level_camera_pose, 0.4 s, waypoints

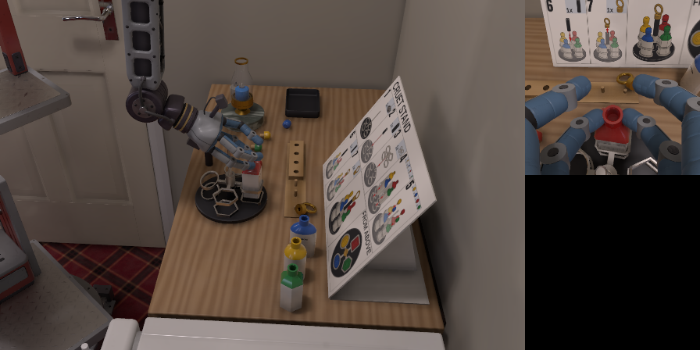R -20 684 930, 84 54 -2, -2 0 -100, 36, tips 18 -26 146, 18 26 147, -18 15 150, -18 -15 150. Base. Camera 827, 0 62 78, 100 0 0
R495671482584554498498500400036t500500500i500500500m500500500r500500500 B500500500

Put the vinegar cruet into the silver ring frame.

R495674482584554498498500400036m500483494r500517494
